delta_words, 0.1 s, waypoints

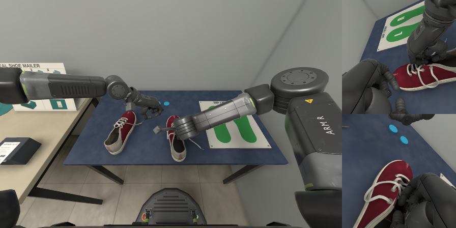R 37 525 313, 4 100 -5, -7 5 100, 3, tips 18 34 106, 18 60 108, 6 43 74, -10 40 66, -22 39 60. L -84 433 353, 4 100 -8, -89 0 -46, 5, tips 18 -32 106, 18 -61 108, 7 -44 74, -10 -40 66, -21 -39 60. Base. Head 0 46. Camera 601, 0 76 65, 100 0 0

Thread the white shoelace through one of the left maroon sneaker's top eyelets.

R down 8 near 1 tipaway 0 open 1t500499500i499501500m500501501l500500500 L right 0 tipaway 0 open 1t500499500i500500500m500500500r500500500l500501500 B500500500 E499498
